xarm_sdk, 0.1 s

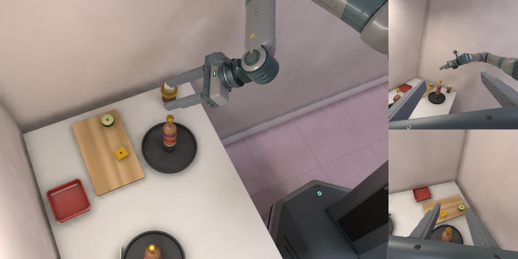R 565 -510 341, 64 -44 -63, -56 -83 0, 60. L 429 95 524, 12 -99 -7, -91 -14 38, 128. Camera 859 -3 1285, -28 -37 -89, -86 50 6
right.set_servo_cartesian([564.6, -510.0, 341.0, 179.7, -51.2, -34.0])
right.set_gripper_position(396)
left.set_servo_cartesian([428.7, 95.0, 524.3, 100.7, -67.3, -2.8])
left.set_gripper_position(850)

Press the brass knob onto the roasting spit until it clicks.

finish()
